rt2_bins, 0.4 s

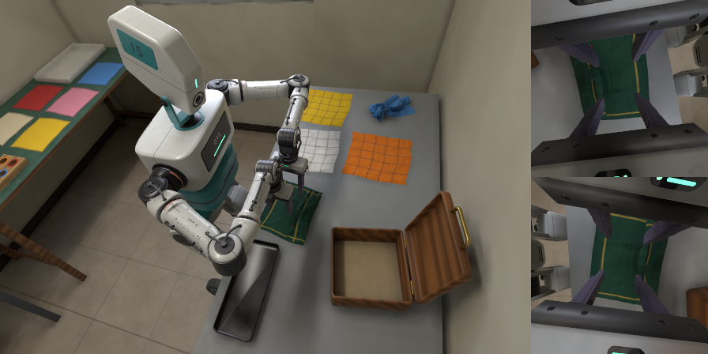R 344 -46 59, 2 10 -99, 99 -14 1, 70. L 362 47 59, -2 -10 -99, -99 14 0, 70. Base. Camera 621 -632 1052, -29 56 -77, 94 29 -15

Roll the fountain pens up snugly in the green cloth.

0 117 122 127 126 129 128 127 119 135 127 130 127 128 127 128 128 128
